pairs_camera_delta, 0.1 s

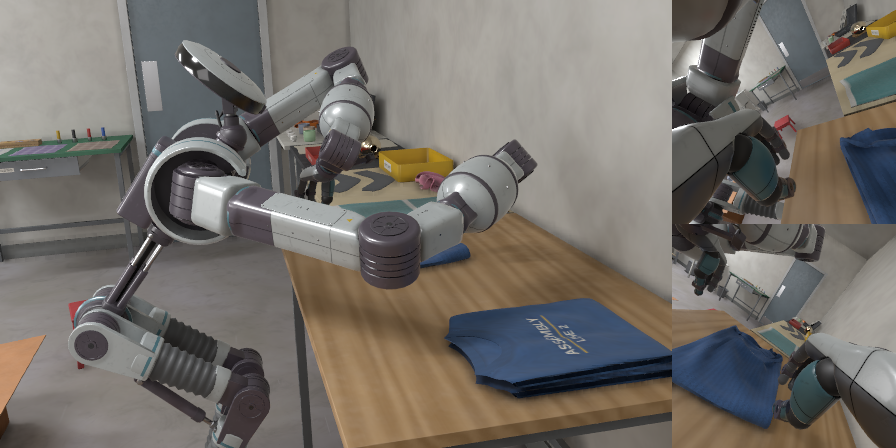R 331 -20 1697, -6 82 57, -33 -56 76, 27, tips 21 34 153, 30 82 154, 6 82 155. L -57 -33 1786, -8 89 44, 58 40 -71, 32, tips 21 -32 153, 30 -84 155, 6 -85 154. Base. Camera 608, -5 -96 -28

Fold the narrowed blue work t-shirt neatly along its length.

R: position x=-16 y=-5 z=+19 rotation rx=+0.0 ry=-1.8 rz=-0.2 grip=-1 thumb thumb_x=+0 thumb_y=+0 thumb_z=+0 index index_x=+0 index_y=+0 index_z=+0 middle middle_x=+0 middle_y=+0 middle_z=+0 | L: position x=+0 y=+0 z=+0 grip=-1 thumb thumb_x=+0 thumb_y=+0 thumb_z=+0 index index_x=+0 index_y=+0 index_z=+0 middle middle_x=+0 middle_y=+0 middle_z=+0 | base forward=+12 left=+0 turn_left=-1.4
